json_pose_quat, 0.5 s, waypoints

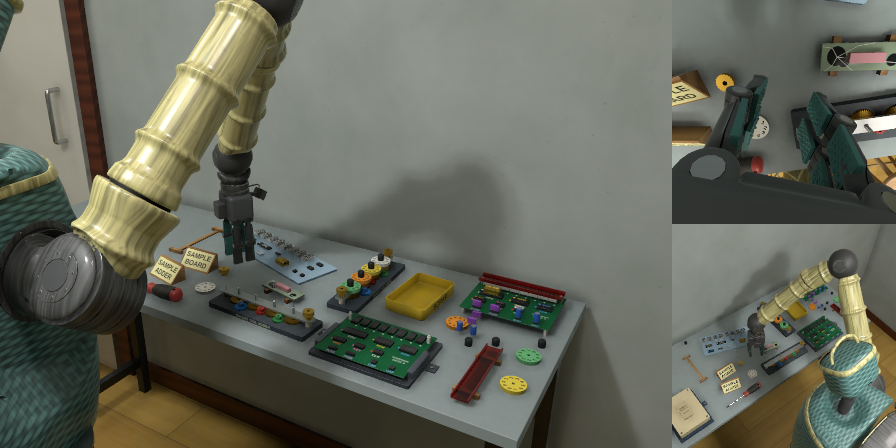R 615 -83 96, 1 0 -100, -55 -83 -1, 44. Base. Camera -483 -908 715, 82 43 -38, 46 -89 0
{"arm": {"position": [0.615, -0.083, 0.096], "rotation": [0.002, -0.957, 0.289, -0.005], "gripper": 0.044}, "base": [0.000, 0.000, 0.000]}

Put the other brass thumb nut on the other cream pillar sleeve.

{"arm": {"position": [0.647, -0.008, 0.080], "rotation": [0.002, -0.998, 0.058, -0.003]}}
